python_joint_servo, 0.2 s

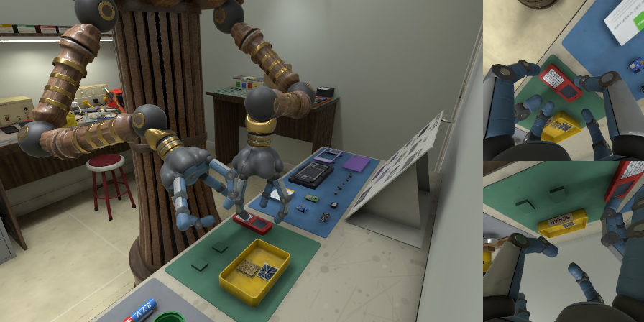R joints 65 38 -94 116 20 -59 -5, 752 -124 122, 73 30 -61, 31 65 69, 34, tips 0 -27 163, 146 0 157, 0 27 163, -146 0 157. L joints 27 51 -78 94 50 -96 -10, 675 13 54, 5 -7 -100, -37 92 -9, 64, tips 0 42 179, 73 1 179, 0 -42 179, -73 0 179. Torso joints 427. Camera 1220 -338 484, -79 45 -41, 49 87 1
right.servo_j([1.130, 0.662, -1.632, 2.024, 0.347, -1.034, -0.082])
right.gripper.move(0.034)
right.move_thumb(0.000, -0.027, 0.163)
right.move_index(0.146, 0.000, 0.157)
right.move_middle(0.000, 0.027, 0.163)
right.move_ring(-0.146, 0.000, 0.157)
left.servo_j([0.479, 0.891, -1.364, 1.646, 0.881, -1.684, -0.167])
left.gripper.move(0.064)
left.move_thumb(0.000, 0.042, 0.179)
left.move_index(0.073, 0.001, 0.179)
left.move_middle(0.000, -0.042, 0.179)
left.move_ring(-0.073, 0.000, 0.179)
torso.move(0.427)

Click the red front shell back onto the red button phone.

right.servo_j([1.168, 0.661, -1.656, 2.065, 0.349, -1.053, -0.082])
right.gripper.move(0.035)
right.move_index(0.146, 0.000, 0.158)
right.move_ring(-0.146, 0.000, 0.158)
left.servo_j([0.645, 0.817, -1.381, 1.796, 0.843, -1.573, -0.226])
left.gripper.move(0.065)
left.move_index(0.074, 0.001, 0.179)
left.move_ring(-0.074, 0.000, 0.179)
